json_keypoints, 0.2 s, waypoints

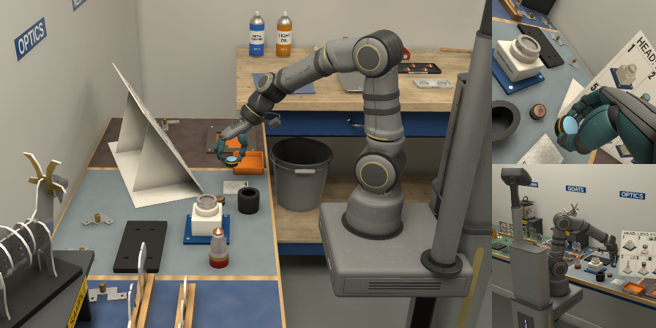R 405 -173 963, 0 0 -100, 98 18 0, 26, tips 12 21 104, 18 59 105, 3 60 105. Base. Camera 398 1151 1648, -2 -88 -47, -100 2 1
{"arm": {"points": [404.5, -172.2, 1083.3, 382.1, -176.9, 963.3, 427.5, -168.5, 963.4], "thumb": [12.5, 20.7, 103.9], "index": [17.6, 59.4, 105.2], "middle": [3.1, 59.5, 104.8]}, "base": [0.0, 0.0, 0.000]}

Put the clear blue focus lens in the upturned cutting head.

{"arm": {"points": [426.4, -103.3, 1112.8, 411.9, -108.7, 992.7, 441.5, -98.0, 992.8], "thumb": [14.5, 33.2, 100.9], "index": [17.6, 50.8, 103.2], "middle": [3.4, 56.2, 104.2]}, "base": [0.3, 0.2, 0.000]}
